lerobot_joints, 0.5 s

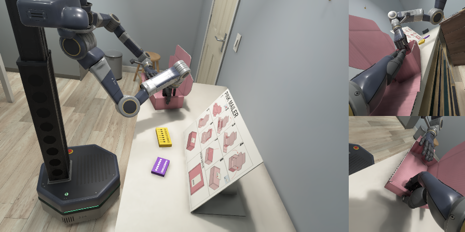R joints 26 44 -41 78 57 -102 -66, 489 -139 50, 0 -15 -99, -3 99 -15, 8, tips 16 35 123, 21 58 124, 4 59 124, -13 64 121, -28 58 109. L joints 49 74 -126 70 -1 51 67, 461 106 7, -4 -56 -83, -25 81 -53, 29, tips 51 -105 74, 27 -143 97, 4 -154 102, -18 -145 97, -40 -124 84. Torso joints 553. Base. Camera 117 -1091 660, 34 75 -56, 94 -32 15
{"right_j1.pos": 26.4, "right_j2.pos": 43.5, "right_j3.pos": -41.0, "right_j4.pos": 78.3, "right_j5.pos": 56.9, "right_j6.pos": -101.6, "right_j7.pos": -66.3, "right_grip.pos": 8, "right_thumb_x.pos": 15.8, "right_thumb_y.pos": 35.1, "right_thumb_z.pos": 123.1, "right_index_x.pos": 21.2, "right_index_y.pos": 57.8, "right_index_z.pos": 124.3, "right_middle_x.pos": 4.1, "right_middle_y.pos": 58.6, "right_middle_z.pos": 124.1, "right_ring_x.pos": -12.7, "right_ring_y.pos": 63.8, "right_ring_z.pos": 120.9, "right_little_x.pos": -27.6, "right_little_y.pos": 57.7, "right_little_z.pos": 109.4, "left_j1.pos": 49.5, "left_j2.pos": 73.6, "left_j3.pos": -125.5, "left_j4.pos": 69.7, "left_j5.pos": -0.8, "left_j6.pos": 51.2, "left_j7.pos": 67.1, "left_grip.pos": 30, "left_thumb_x.pos": 51.5, "left_thumb_y.pos": -104.8, "left_thumb_z.pos": 74.3, "left_index_x.pos": 26.7, "left_index_y.pos": -143.4, "left_index_z.pos": 96.9, "left_middle_x.pos": 3.9, "left_middle_y.pos": -153.8, "left_middle_z.pos": 101.7, "left_ring_x.pos": -17.9, "left_ring_y.pos": -145.1, "left_ring_z.pos": 97.2, "left_little_x.pos": -39.9, "left_little_y.pos": -123.6, "left_little_z.pos": 84.4, "t1.pos": 553.1, "forward.pos": 0.0, "left.pos": 0.0, "turn_left.pos": 0.0}

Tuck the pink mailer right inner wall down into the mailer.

{"right_j1.pos": 22.8, "right_j2.pos": 45.5, "right_j3.pos": -45.4, "right_j4.pos": 77.5, "right_j5.pos": 50.2, "right_j6.pos": -102.0, "right_j7.pos": -62.1, "right_grip.pos": 0, "right_thumb_x.pos": 18.8, "right_thumb_y.pos": 63.4, "right_thumb_z.pos": 110.2, "right_index_x.pos": 20.5, "right_index_y.pos": 45.7, "right_index_z.pos": 119.4, "right_middle_x.pos": 4.8, "right_middle_y.pos": 52.5, "right_middle_z.pos": 122.1, "right_ring_x.pos": -12.7, "right_ring_y.pos": 59.1, "right_ring_z.pos": 119.9, "right_little_x.pos": -27.5, "right_little_y.pos": 58.3, "right_little_z.pos": 109.4, "left_j1.pos": 47.2, "left_j2.pos": 72.9, "left_j3.pos": -126.6, "left_j4.pos": 66.5, "left_j5.pos": -0.7, "left_j6.pos": 52.1, "left_j7.pos": 69.5, "left_grip.pos": 31, "left_thumb_x.pos": 50.5, "left_thumb_y.pos": -103.8, "left_thumb_z.pos": 76.4, "left_index_x.pos": 26.4, "left_index_y.pos": -143.2, "left_index_z.pos": 96.9, "left_middle_x.pos": 3.9, "left_middle_y.pos": -153.8, "left_middle_z.pos": 101.7, "left_ring_x.pos": -18.1, "left_ring_y.pos": -144.4, "left_ring_z.pos": 97.8, "left_little_x.pos": -44.6, "left_little_y.pos": -117.6, "left_little_z.pos": 90.3, "t1.pos": 551.9, "forward.pos": 0.0, "left.pos": 0.1, "turn_left.pos": 0.0}
